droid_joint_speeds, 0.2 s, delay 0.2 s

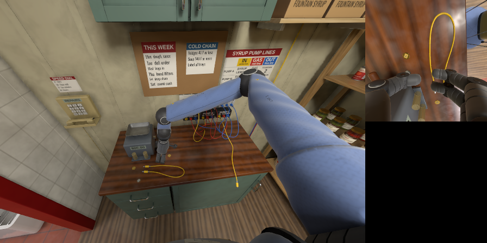R joints 91 19 -112 111 -62 -10 17, 635 59 1002, 5 13 -99, -96 29 -1, 21, tips 0 -22 158, 15 21 160, -15 21 160. Torso joints 913. Base. Camera 142 -15 1738, 75 -10 -65, -13 -99 0

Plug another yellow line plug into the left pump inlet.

[-0.17, -0.31, -0.11, -0.18, 0.14, -0.16, -0.27, 0.86, 0.000, 0.000, 0.000, 0.000, 0.000, 0.000, 0.000, 0.000, 0.000, 0.000, 0.000, 0.000, 0.00]
